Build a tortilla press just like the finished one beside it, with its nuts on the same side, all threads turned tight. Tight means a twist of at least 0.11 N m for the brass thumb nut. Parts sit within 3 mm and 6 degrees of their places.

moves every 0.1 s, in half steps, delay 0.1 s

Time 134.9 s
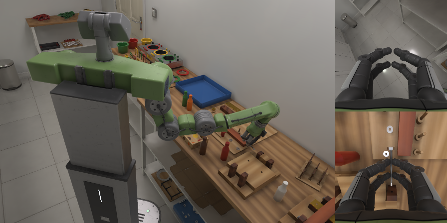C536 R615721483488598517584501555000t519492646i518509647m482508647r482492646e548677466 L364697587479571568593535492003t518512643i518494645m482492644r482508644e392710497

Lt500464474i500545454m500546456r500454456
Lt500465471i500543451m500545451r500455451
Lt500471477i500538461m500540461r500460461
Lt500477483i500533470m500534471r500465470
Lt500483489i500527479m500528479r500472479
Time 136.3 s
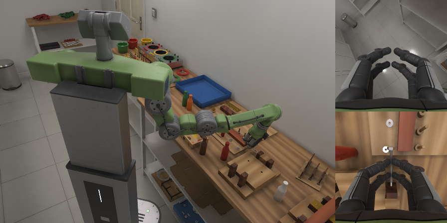C536 R617722480488598517584501555000t519492646i518509647m482508647r482492646e549676465 L363697587479571568593535492000t518508642i518498643m482495642r482505643e392710496

Lt500469476i500540459m500541459r500458458
Lt500476482i500535468m500535469r500464468
Lt500482488i500529477m500529478r500471477
Lt500488492i500522485m500521485r500478485
Lt500494496i500514492m500514492r500485491
Lt500499500i500505498m500506498r500494498
Lt500505503i500496503m500497503r500503502
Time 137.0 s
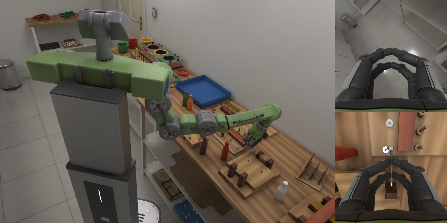C536 R617722481488598517584501555000t519492646i518509647m482508647r482492646e549676465 L364697587479571568593535492000t518509641i518497642m482495641r482505642e392710496

Lt500505503i500494504m500495503r500504503
hold
Lt500491497i500511494m500512494r500488494
Lt500473484i500536472m500536474r500464474
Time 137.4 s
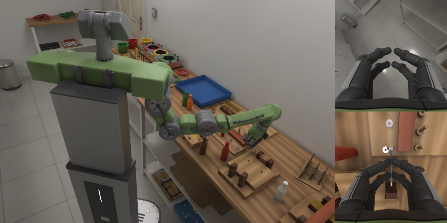C536 R617722481488598517584501555000t519492646i518509647m482508647r482492646e549676465 L364697587479571568593535492001t518511643i518494645m482493643r482507644e392710496

R498498497 Lt500462470i500547449m500547452r500453451e496510509
R500498493 Lt500467473i500543454m500544455r500456455
R503498489 Lt500473480i500538465m500538466r500462465
R504496488502500499500 Lt500479486i500532474m500532475r500468474
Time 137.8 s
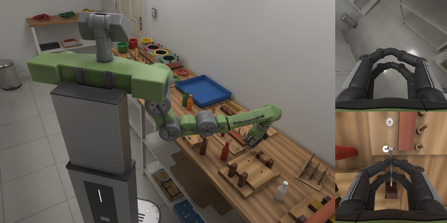C536 R618722480488598517584501555000t519492646i518509647m482508647r482492646e550676464 L364697588479570568593535492000t518506640i518497642m482496641r482504642e392711498

R504500488e506488494 Lt500485490i500526481m500525482r500475481e500502500
R504500488 Lt500491494i500518488m500517489r500482488
R502498492 Lt500497498i500509495m500509495r500490495
R500496496 Lt500503501i500500501m500500501r500499501
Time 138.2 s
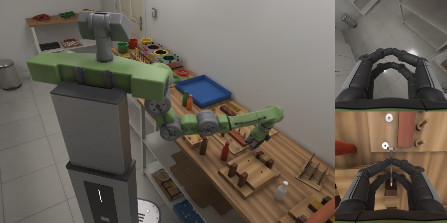C536 R619723478488598518584500555000t519492646i518509647m482508647r482492646e551675463 L364697587479570568593535492000t518508641i518497642m482495641r482505642e392711498

R500494496 Lt500506503i500494504m500495503r500505503
hold
R498496497 Lt500494498i500508496m500508496r500492496
R499500498492500495500 Lt500474486i500533475m500533477r500467477
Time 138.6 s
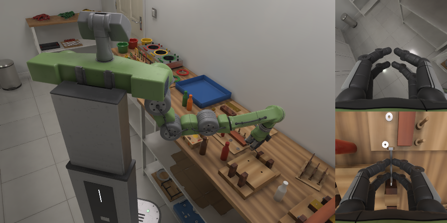C536 R620722477488598518584500555000t519492646i518509647m482508647r482492646e551674463 L364697587479571568593535492002t518512643i518494645m482492643r482508644e392711498

R498506497484500489500 Lt500462472i500547451m500546454r500453454
R498508497480500486500 Lt500466473i500543454r500456455
R497508499481500488500 Lt500473479i500538464m500538466r500462465
R497504499489500493500 Lt500479485i500532473m500531475r500468474
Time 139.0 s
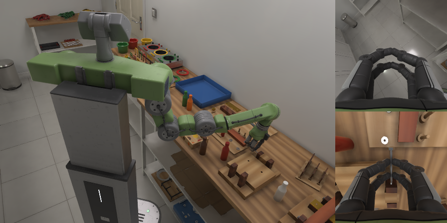C536 R620724476496600505584500555000t519492646i518509647m482508647r482492646e547678466 L363697588479571568593535492000t518506641i518497643m482496641r482505641e392711498

R499500498 Lt500485490i500526481m500524483r500475482
Lt500491494i500518488m500517490r500482489
Lt500497498i500509495m500509496r500490495
Lt500503501i500500501m500500501r500499500
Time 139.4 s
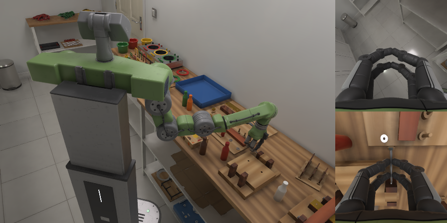C536 R620725476497600504584500555000t519492646i518509647m482508647r482492646e547679466 L364697587479570568593535492000t518508641i518497642m482495641r482505642e392711498

Lt500506503i500494504m500495504r500505503
hold
Lt500494498i500508496m500508496r500492496
Lt500475485i500534474m500533475r500467476
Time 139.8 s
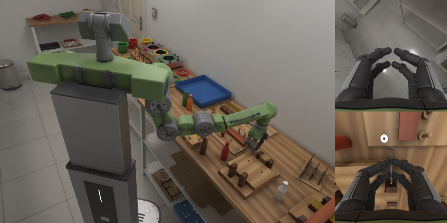C536 R620725476497600504584500555000t519492646i518509647m482508647r482492646e547679466 L364697588479571568593535492002t518512643i518494645m482492644r482508644e392711498

Lt500462472i500547451m500546453r500453454
Lt500467474i500542455m500543456r500457456
Lt500473480i500537465m500537467r500463467
Lt500480486i500532474m500531476r500469476
Lt500486491i500525482m500524484r500476484
Lt500492495i500517489m500517490r500484490
Lt500498498i500508495m500509496r500492496
Ri500485493m500484493r500514494 Lt500504501i500499501m500500501r500500501
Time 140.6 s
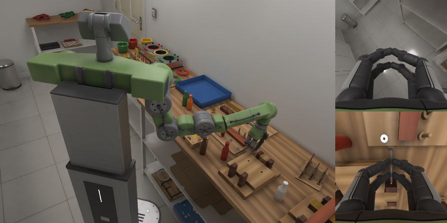C536 R620725476497600504584500555000t519492646i518509647m482508647r482492646e547679466 L364697587479571568593535492000t518508641i518497643m482495641r482505641e392711498

R500496496505500504500t500509496i500487494m500486494r500512495 Lt500506503i500494503m500495503r500504503
R499496491508500505500i500488495m500488495r500510496
R501498490t500508496i500489495m500489495r500510496 Lt500492498i500510495m500510495r500490495
R504500491499500498500t500507497i500490496m500490495r500509496 Lt500473484i500535473m500534474r500466474
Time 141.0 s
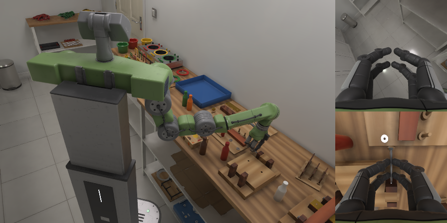C536 R621724475495600507584500555001t519492646i518509647m482508647r482491647e548678465 L364697587479571568593535492001t518511643i518494644m482493643r482507643e392711498

R502500492493500497500i500491496m500490496 Lt500462471i500547450m500546452r500454452
R499500494492500495500m500491496r500508497 Lt500467474i500542456m500542457r500458457
R498500497495500496500t500506497 Lt500473480i500537466m500536468r500464468
Ri500491496 Lt500479486i500531475m500530477r500470477
